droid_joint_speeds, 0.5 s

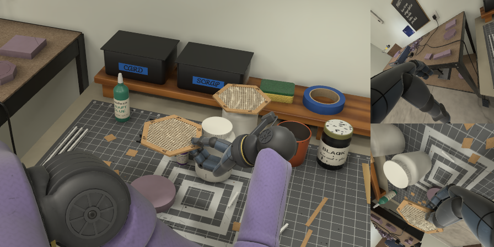R joints -15 34 63 101 90 -92 121, 340 -574 950, 87 50 3, 2 2 -100, 0, tips 17 32 105, 26 47 106, 7 47 106. L joints 98 13 -80 102 56 -97 84, 509 -6 1053, 0 0 -100, -100 0 0, 83, tips 17 11 104, 26 -92 107, 7 -92 107. Torso joints 318. Camera -373 -161 1598, 72 -38 -58, -46 -89 2

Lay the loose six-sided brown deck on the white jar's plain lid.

[0.20, 0.46, -0.08, -0.92, 0.05, -0.06, -0.44, 1.00, 0.000, 0.000, 0.000, 0.000, 0.000, 0.000, 0.000, 0.000, 0.000, 0.00, 0.00, 0.00, 0.00, 0.00, 0.00, 0.00, 0.00, 0.000, 0.000, 0.000, 0.000, 0.000, 0.000, 0.000, 0.000, 0.000, 0.000]
